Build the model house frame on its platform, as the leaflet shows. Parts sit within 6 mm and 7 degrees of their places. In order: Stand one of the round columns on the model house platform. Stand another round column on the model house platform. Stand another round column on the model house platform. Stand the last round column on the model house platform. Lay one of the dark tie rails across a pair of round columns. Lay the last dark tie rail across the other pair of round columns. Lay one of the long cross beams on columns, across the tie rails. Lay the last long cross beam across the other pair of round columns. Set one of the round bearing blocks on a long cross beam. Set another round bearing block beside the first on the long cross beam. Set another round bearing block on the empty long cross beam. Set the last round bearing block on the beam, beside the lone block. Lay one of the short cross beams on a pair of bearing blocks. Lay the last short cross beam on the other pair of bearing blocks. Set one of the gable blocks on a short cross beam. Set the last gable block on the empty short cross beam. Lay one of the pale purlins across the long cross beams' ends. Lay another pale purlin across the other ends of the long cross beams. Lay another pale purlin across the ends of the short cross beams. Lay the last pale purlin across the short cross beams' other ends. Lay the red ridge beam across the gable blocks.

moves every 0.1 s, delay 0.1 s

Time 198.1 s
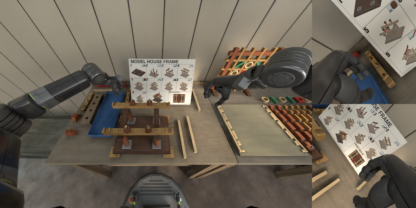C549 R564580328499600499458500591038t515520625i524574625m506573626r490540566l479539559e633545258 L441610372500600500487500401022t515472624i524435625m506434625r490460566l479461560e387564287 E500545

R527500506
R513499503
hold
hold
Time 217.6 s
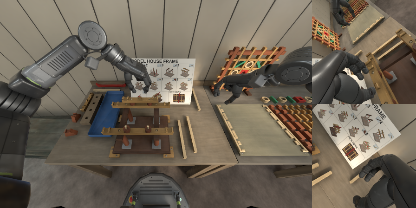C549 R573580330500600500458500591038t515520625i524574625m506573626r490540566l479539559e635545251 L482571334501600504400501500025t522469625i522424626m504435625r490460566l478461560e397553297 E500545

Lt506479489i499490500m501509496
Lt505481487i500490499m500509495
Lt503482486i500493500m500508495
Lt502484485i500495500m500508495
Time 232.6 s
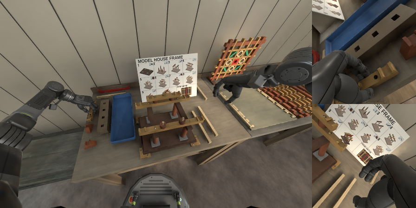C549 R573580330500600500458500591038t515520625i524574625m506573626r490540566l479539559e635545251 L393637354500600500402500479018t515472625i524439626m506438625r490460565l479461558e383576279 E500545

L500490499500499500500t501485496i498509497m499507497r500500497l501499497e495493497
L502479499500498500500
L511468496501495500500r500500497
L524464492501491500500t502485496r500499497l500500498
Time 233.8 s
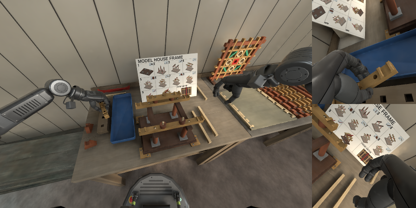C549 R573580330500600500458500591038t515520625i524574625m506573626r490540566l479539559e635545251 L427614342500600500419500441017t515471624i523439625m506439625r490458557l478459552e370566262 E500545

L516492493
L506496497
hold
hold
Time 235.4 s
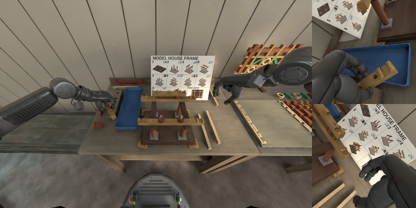C548 R572580330500600500458500591038t515520625i524574625m506573626r490540566l479539559e634545252 L435611339500600500421500438017t515471624i523439625m506439625r490458556l478458551e369566262 E500545

hold
hold
hold
hold
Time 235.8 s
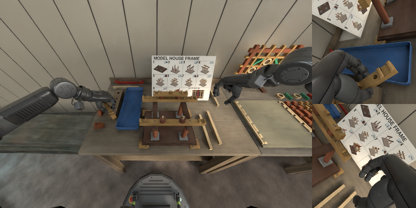C549 R573580330500600500458500591038t515520625i524574625m506573626r490540566l479539559e635545251 L436611339500600500421500438017t515471624i523439625m506439625r490458556l478458551e370566263 E500545

hold
hold
L510494496500498500500
L523488492500495500500
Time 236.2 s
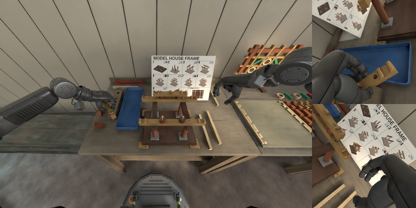C549 R573580330500600500458500591038t515520625i524574625m506573626r490540566l479539559e635545251 L436611339500600500422500438017t515471624i523439625m506439625r490458556l478458551e370566263 E500545

L538480488500491500500
L546475486500487501500
L549472485501484501500
L551472484501483500500
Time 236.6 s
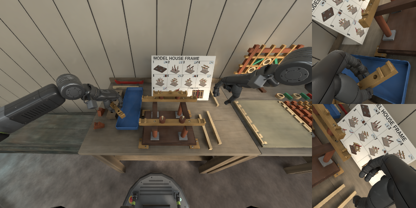C549 R572580330500600500458500591038t515520625i524574625m506573626r490540566l479539559e635546251 L450603334500600500430500428017t515471624i523439625m506439625r490458556l478458551e373566267 E500545

L551472484500482500500
L551472485500481500500
L551472485500480500500e545492552
L551473485500480500500e554487552
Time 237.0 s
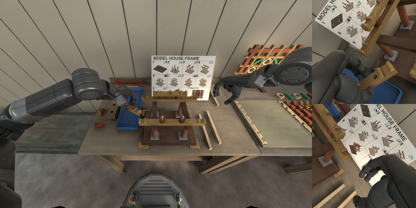C549 R572580330500600500458500591038t515520625i524574625m506573626r490540566l479539559e635545251 L470593329499600501450500413017t515471624i523439625m506439625r490458556l478458551e383566283 E500545

L551473484500480500500e561483550
L550474483500480500500e566473545
L551477481500481500500e567456537
L552479479500482501500e567444529
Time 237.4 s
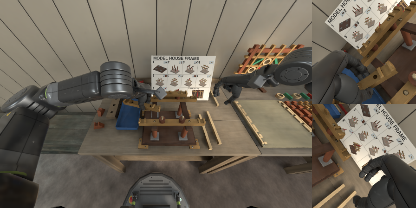C549 R572580330500600499458500591038t515520625i524574625m506573626r490540566l479539559e635545251 L490583322499600501475501403017t515471624i523439625m506439625r490458556l478458551e405560302 E500545

L552482478500484501500e567439518
L551485477500485500500e567441508
Re501500500 L547487478500489500500e560445499
L540491481500493499500e549456493
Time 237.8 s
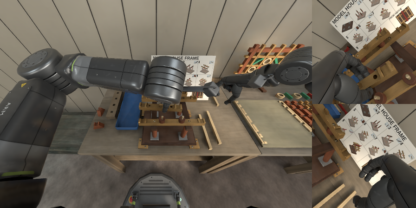C549 R572580330500600499458500591038t515520625i524574625m506573626r490540566l479539559e634545251 L510576314497600501496501400017t515471624i523439625m506439625r490458556l478458551e431537310 E500545

L527499487e532472493
L514506492500499499500e518487496
L503506497e507495498
Le503498499
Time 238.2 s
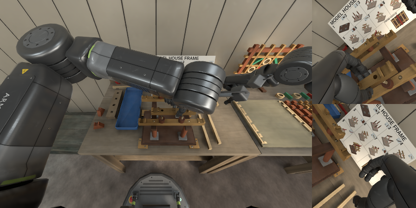C549 R572580330500600500458500591038t515520625i524574625m506573626r490540566l479539559e634546252 L520577310497600501500501400017t515471624i523439625m506439625r490458556l478458551e445525308 E500545

hold
hold
hold
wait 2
L498500499
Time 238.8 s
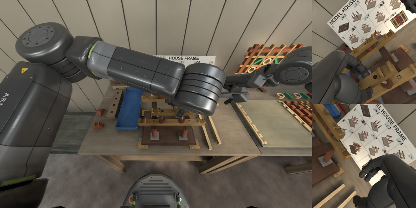C549 R572580330500600500458500591038t515520625i524574625m506573626r490540566l479539559e634545251 L520577310498600501500501400017t515471624i523439625m506439625r490458556l478458551e446524308 E500545

Li500508498m500507497r500499500
L498499499
hold
hold
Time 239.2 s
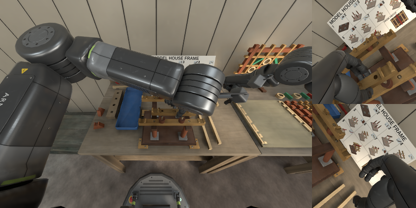C549 R572580330500600500458500591038t515520625i524574625m506573626r490540566l479539559e634545251 L520577310498600501500501400017t515471624i524439626m507439625r490457556l478458551e446524308 E500545

L499503499500499500500
L499507499499498500500e503497499
L499509499e503494498
L499507499500499499500e502492497
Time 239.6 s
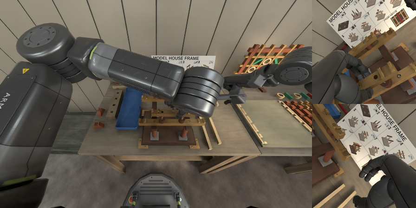C549 R572580330500600500458500591038t515520625i524574625m506573626r490540566l479539559e634546251 L520579309498600500502500400017t515471624i525439626m507439625r490457556l478458551e446525308 E500545

L499507499e501497499
L499506499
L499505500
L499505500
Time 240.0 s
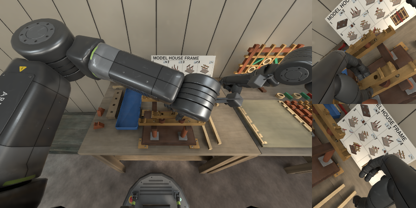C549 R572580330500600500458500591038t515520625i524574625m506573626r490540566l479539559e634545251 L520582309498600500502500400017t515471624i525439626m507439625r490457556l478458551e446523307 E500545

L499503499
hold
hold
hold
L499503500
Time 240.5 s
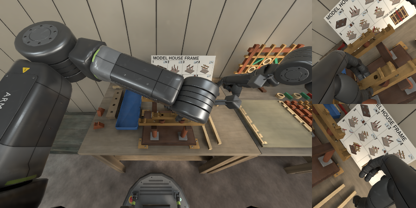C549 R572580330500600500458500591038t515520625i524574625m506573626r490540566l479539559e634545251 L520583309498600500502500400017t515471624i525439626m507439625r490457556l478458551e446524308 E500545

L499507500501499500500
L499507499
hold
hold
